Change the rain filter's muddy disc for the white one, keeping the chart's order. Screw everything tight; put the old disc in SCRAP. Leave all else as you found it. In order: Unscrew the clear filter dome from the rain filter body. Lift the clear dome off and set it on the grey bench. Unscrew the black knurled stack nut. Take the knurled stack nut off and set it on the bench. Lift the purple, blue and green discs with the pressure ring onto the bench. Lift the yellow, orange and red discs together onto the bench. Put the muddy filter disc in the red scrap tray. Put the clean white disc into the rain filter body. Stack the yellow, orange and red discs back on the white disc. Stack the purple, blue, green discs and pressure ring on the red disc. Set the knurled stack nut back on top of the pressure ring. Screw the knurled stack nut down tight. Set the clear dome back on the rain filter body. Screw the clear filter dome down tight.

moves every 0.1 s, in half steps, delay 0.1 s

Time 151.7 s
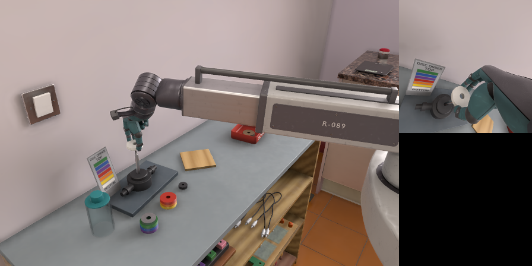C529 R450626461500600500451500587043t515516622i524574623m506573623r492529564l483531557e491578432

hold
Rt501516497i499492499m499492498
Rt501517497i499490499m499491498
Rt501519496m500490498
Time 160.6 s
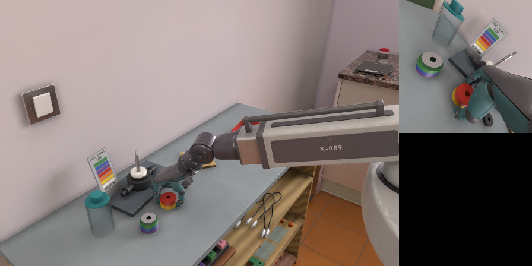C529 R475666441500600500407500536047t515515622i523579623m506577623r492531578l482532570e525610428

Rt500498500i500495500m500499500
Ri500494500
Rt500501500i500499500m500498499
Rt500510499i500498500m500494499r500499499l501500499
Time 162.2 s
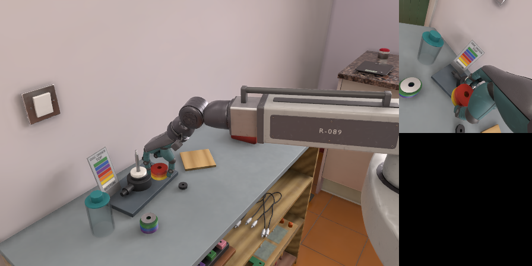C529 R468640447500600500407500536042t515516622i524574623m506573623r492528567l483530559e520591432

R458410535
R448428544r500500497
R440456551
R437492552
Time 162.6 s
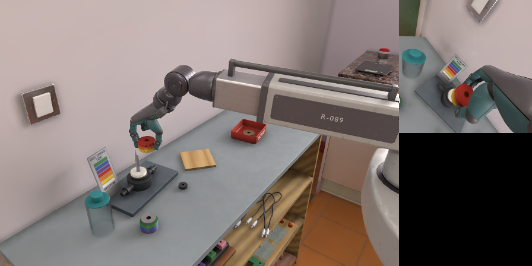C529 R458622455500600500407500535042t515516622i524574623m506573623r492528565l483531557e511575439

R449518542499500502500
R473530523
R495526506
hold
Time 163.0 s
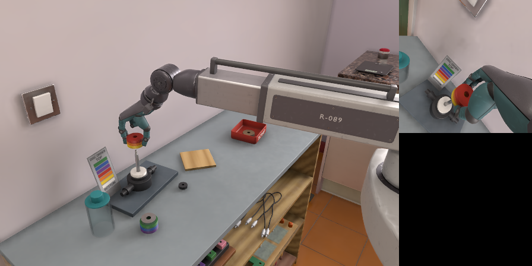C529 R450626462500600499406500535042t515516622i524574623m506573623r492528564l483531557e501577446

R502504501
hold
hold
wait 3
R496508503
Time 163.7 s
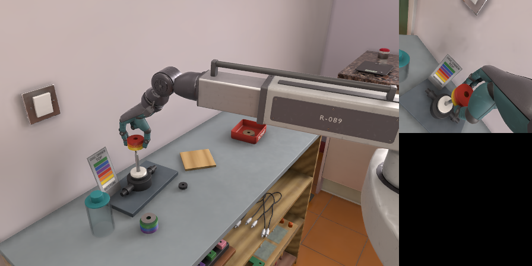C529 R450627462500600500407500536042t515516622i524574623m506573623r492528564l483531557e501578446

R495516502
R496522503
R499522502
R499522502
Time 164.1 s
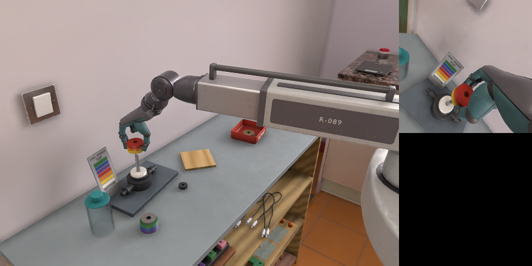C529 R450630462500600500407500536042t515516622i524574623m506573623r492528564l483531557e501580446

R500522500
R500530500
R500538500
R499546502
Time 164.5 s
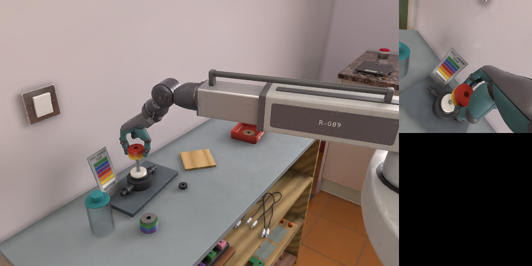C529 R450636462500600500407500536042t515516622i524574623m506573623r492528564l483531557e501585446

R499552502
R499548502
R500540500
R500528500
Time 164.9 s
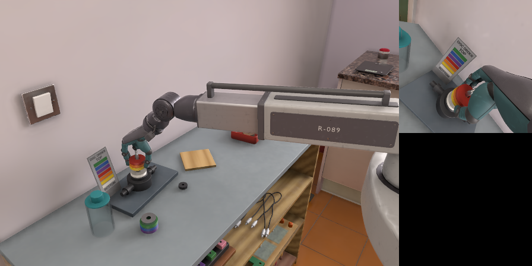C529 R450646462500600500407500536042t515516622i524574623m506573623r492528564l483531557e501593446

R500520500
R499510502
R499504502
hold
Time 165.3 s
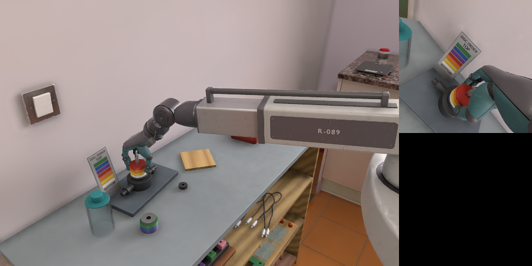C529 R450649462500600500407500536042t515516622i524574623m506573623r492528564l483531557e500597446

hold
Rt501510498i499495499m500495498r500500499
Rt500499500i500499500m500499500r500500501
Ri500501500m500501500r499500500
Rr500500499
Rt500499500i500501500m500501500r500500499
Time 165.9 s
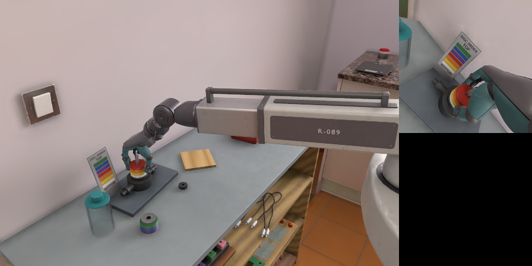C529 R450649462500600500407500536046t515515622i524576623m506575623r492528565l483531557e500597446

Ri500501500m500501500
Rt500495500i500505500m500505500r500500501l500500501
Rt500493500i500509500m500510500r499501506l500500502
Rt500495500l500500509
Rt500499500l500500506
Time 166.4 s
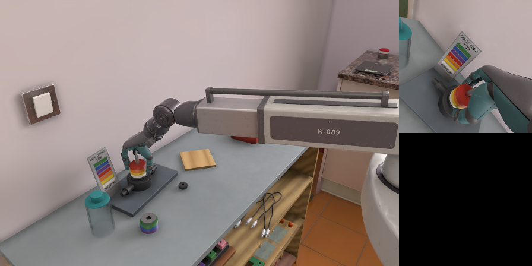C529 R450650462500600500407500536059t515509622i524582623m506582623r492529568l483531559e500597446

R500492500t500502500r500502507l500501506
R500476500r500502506
R499458502r500501503
R499442502r499501502l499501505
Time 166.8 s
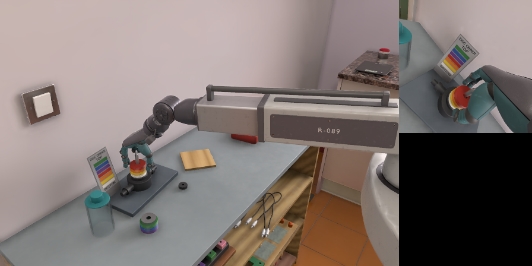C529 R450646462500600500407500536060t515510622i524585623m506585623r492531576l483531566e501596446

R499434502
R499432502l500501502
R501432498l500501502
R503436488
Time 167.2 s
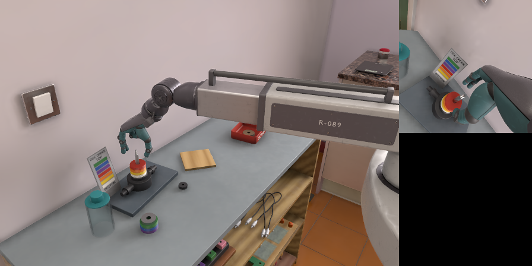C529 R450633462500600500407500536060t515510622i524585623m506585623r491532578l482532569e501585446

R509450467
R519470438l500500501
R525502416
R526536413
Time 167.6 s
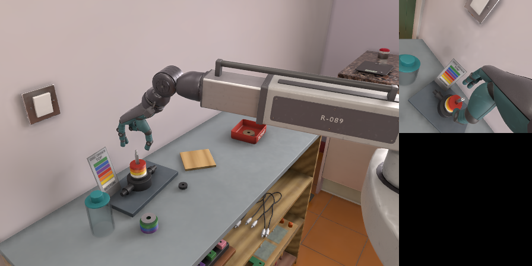C529 R453624453499600500407500536060t515510622i524585623m506585623r491532578l482532570e503576440

R525562416
R526572419
R526572419
R524572418
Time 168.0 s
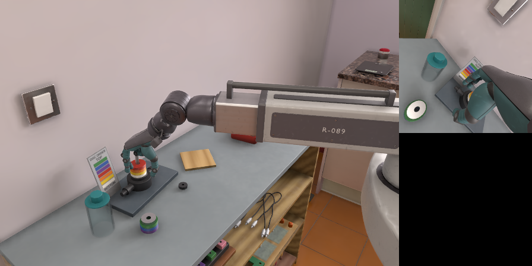C529 R458636435500600500407500536060t515510622i524585623m506585623r491532578l482532570e509585425

R522570426
R520566436
R515556451
R508544475
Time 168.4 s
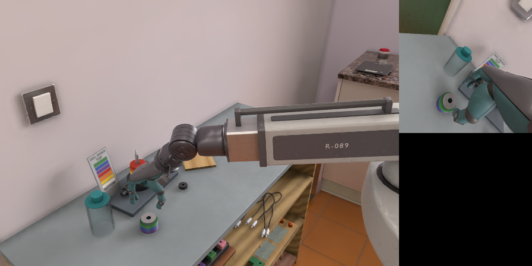C529 R463651419500600500407500536060t515510622i524585623m506585623r491532578l482532570e515597411

R502528492
R500514500
hold
hold
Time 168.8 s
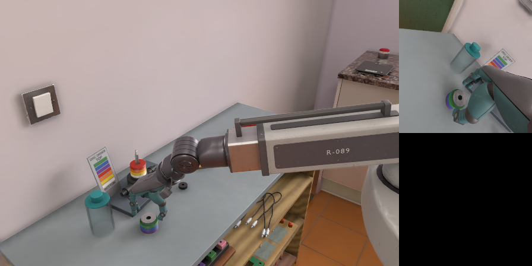C529 R463656417500600500407500536060t515510622i524585623m506585623r491532578l482532570e515602408

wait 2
R498500504501502498500
hold
R499500502500500500500
hold
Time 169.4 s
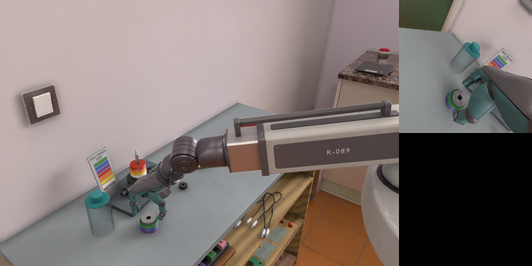C529 R463656417500600500407500537060t515510622i524585623m506585623r491532578l482532570e515602408

hold
R500512504t500502500i500499500m500499500
R500522504t500505500i499500500m500497500l501500500
R500526504t500501500i500501500m500499500l501500501
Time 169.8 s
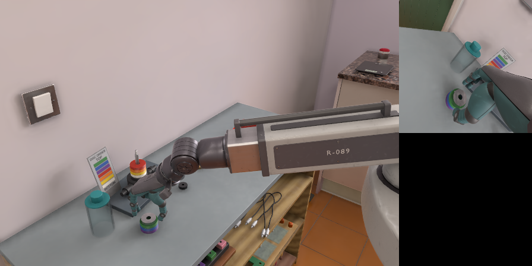C529 R463657418500600500407500536059t515511622i524584623m506585623r491532578l482532570e515602408

R499524502t500501500i500501500m500499500
R499516502t500507499i500497500m500496499r500499498l501500499
Rt500499500i500501500m500500499r500499500l500500501
Rt500499500
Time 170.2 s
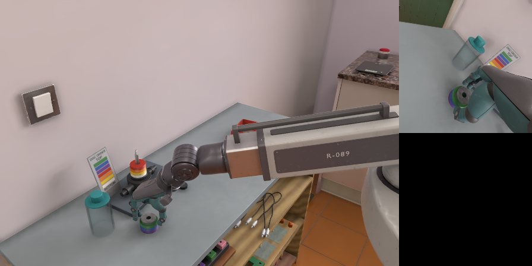C529 R463661418500600500407500536052t515516622i524584623m506581623r491531578l482532569e515606408

Rt499496500i500500499
R499502502i500498500m500501501r500500499
R499510502
R499520502t500499500
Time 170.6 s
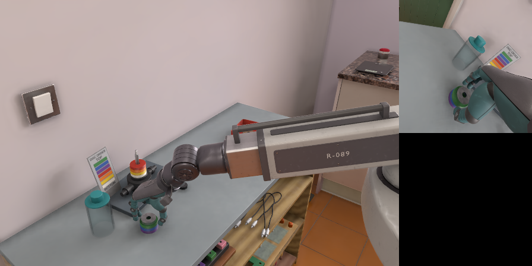C529 R463662418500600500407500536057t515512622i524584623m506584623r491531579l482532570e515606408

R499524502
R499522502
R501516503
hold
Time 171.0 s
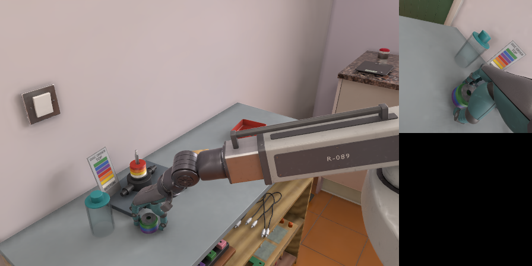C529 R463666418500600500407500536057t515512622i524584623m506584623r491531579l482532570e515610408

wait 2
Rt500503500m500496499
R499502502t500504500i500498499m500495499
Ri500498500m500495500
Rt500504500i500497500m500495500
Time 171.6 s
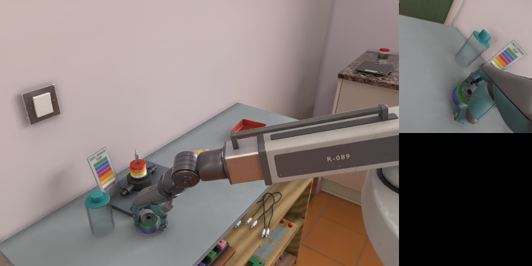C529 R464666418500600500407500536055t515512622i524583623m506581623r491531579l482532570e515610409

Ri500494500m500496500
Rt500504500i500496500m500495500
Rt500504500i500496500m500495500
Rt500504500i500495500m500495500
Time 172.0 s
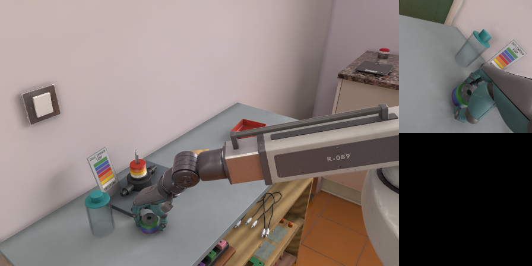C529 R464666418500600500407500536048t515514622i524578623m506576623r491531579l482532570e515610409

Rt500501500i500495500m500501500
Rt500499500i500494500m500501500
Rt500507499i500497500m500496499l501500500
Rt501515497i499494499m500492498r501499496l501500497
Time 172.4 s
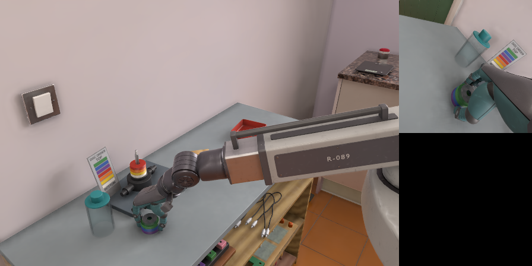C529 R463666418500600500407500536045t515514622i524574623m506575623r491531579l482532570e515610409

Rt502521495i499491498m500490497l502499496
Rt502520496r500499496
R498494504t501520496i499489498m500490497r500499496l502500496
R497478505r500499496l502500496
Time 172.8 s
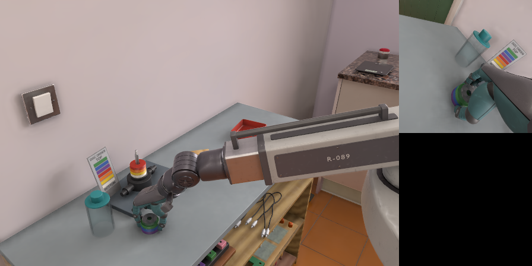C529 R464666418500600500407500536042t515516622i524574623m506573623r492530575l483531567e515610409

R496462509r500499496l501499496
R494452517t502520496r500499496l500499496
R490442535
R485430555r500499496l500500497
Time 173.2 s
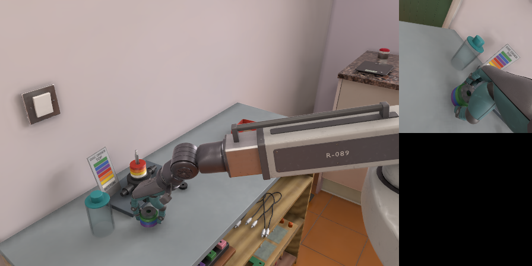C529 R463660419500600500407500536042t515516622i524574623m506572623r492529571l484530562e515605410

R479420567r500499496
R478416574
R477416575r500500496l501501498
R478416574
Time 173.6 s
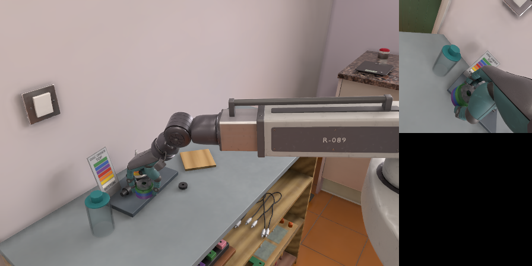C529 R459644432500600500407500536042t515516622i524574623m506572623r492528567l483530558e511592420

R477418575
R477420580
R474440585r500501498
R474474585
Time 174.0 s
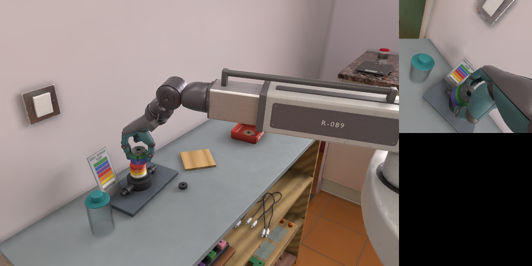C529 R454626448500600500407500536042t515516622i524574623m506572623r492528565l484531556e506578434

R478504569
R487524540
R495526515
R500514504
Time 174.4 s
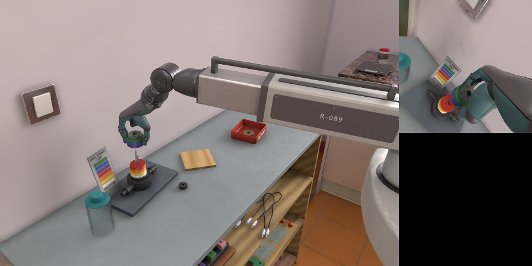C529 R450625462500600500407500536042t515516622i524574623m506572623r492529565l484531556e501576446

hold
hold
hold
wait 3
R496508503
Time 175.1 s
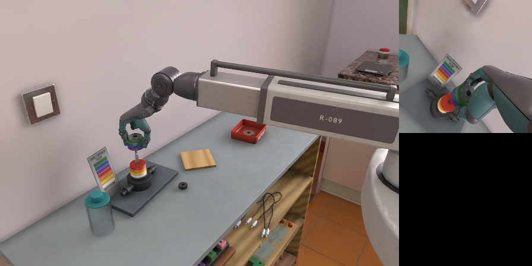C529 R450627462500600500407500536042t515516622i524574623m506572623r492529565l484531556e501578446

R496516505
R496520505
R499520502t503520496i498490499l500500501
R500520500
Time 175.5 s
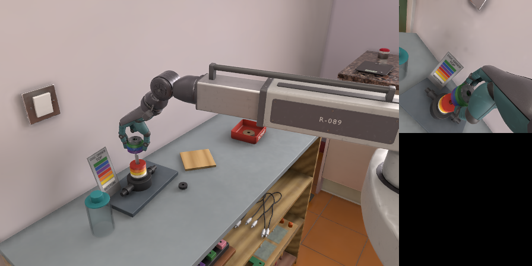C529 R450630462500600500407500536042t515516622i524574623m506572623r492529565l484531556e500580446

R500522500
R499526502
R499532502
R499534502
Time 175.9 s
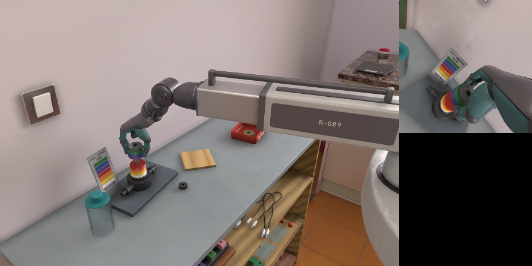C529 R450635462500600500407500536042t516516622i523574623m506572623r492529564l483531556e500585446

R500534500
R500528500
R500520500
R499510502
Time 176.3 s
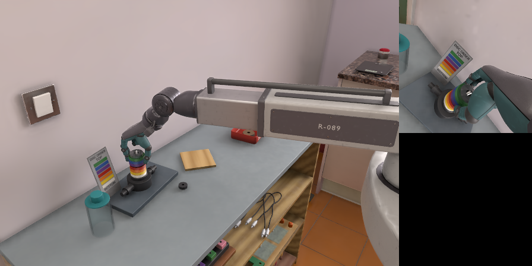C529 R450642462500600500407500536042t516516622i523574623m506572623r492529564l483531556e500590446

hold
Rt500520496m500491498
hold
hold
